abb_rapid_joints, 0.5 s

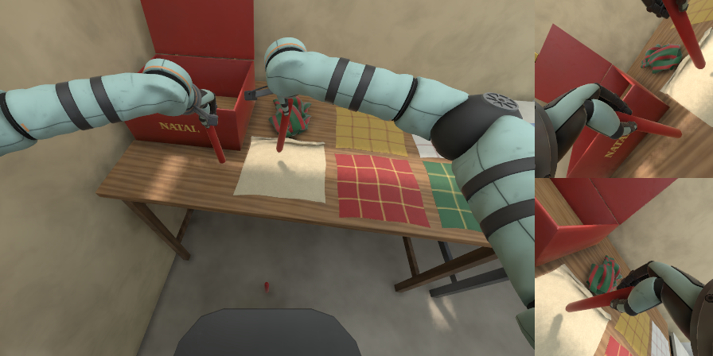R joints 90 32 -68 80 74 -99 99, 634 -49 1013, 12 -13 -98, 99 -6 13, 16, tips 13 25 105, 18 53 104, 4 54 105. L joints 84 58 -72 102 69 -74 79, 601 153 999, 17 8 -98, -96 23 -15, 14, tips 12 -25 104, 17 -49 104, 3 -53 105. Torso joints 245. Base. Head 0 46. Camera 138 1 1362, 60 0 -80, 0 -100 0
T_ROB_R: MoveAbsJ [90.1,32.5,-68.4,80.2,73.7,-99.4,99.4], vmax, fine, tool0;
T_ROB_R: g_MoveTo 16.4;
T_ROB_R: Set_thumb [12.8,24.9,104.6];
T_ROB_R: Set_index [17.5,53.2,104.5];
T_ROB_R: Set_middle [4.0,54.5,104.8];
T_ROB_L: MoveAbsJ [83.8,58.4,-71.8,102.5,69.4,-74.4,78.9], vmax, fine, tool0;
T_ROB_L: g_MoveTo 13.9;
T_ROB_L: Set_thumb [12.2,-24.5,103.9];
T_ROB_L: Set_index [17.3,-48.7,104.5];
T_ROB_L: Set_middle [3.0,-53.4,105.2];
Set_torso [244.6];
Set_base [0.0,0.0,0.0];
Set_head [0.0,45.8];

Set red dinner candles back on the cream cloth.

T_ROB_R: MoveAbsJ [84.2,34.8,-64.6,80.6,67.6,-85.1,97.7], vmax, fine, tool0;
T_ROB_R: g_MoveTo 0.9;
T_ROB_R: Set_thumb [13.7,41.7,99.3];
T_ROB_R: Set_index [16.8,44.2,101.4];
T_ROB_R: Set_middle [4.4,48.2,102.5];
T_ROB_L: MoveAbsJ [83.8,58.5,-71.8,102.6,69.4,-74.4,79.0], vmax, fine, tool0;
T_ROB_L: g_MoveTo 0.3;
T_ROB_L: Set_thumb [11.5,-38.7,99.2];
T_ROB_L: Set_index [16.9,-45.9,103.6];
T_ROB_L: Set_middle [4.3,-42.5,100.9];
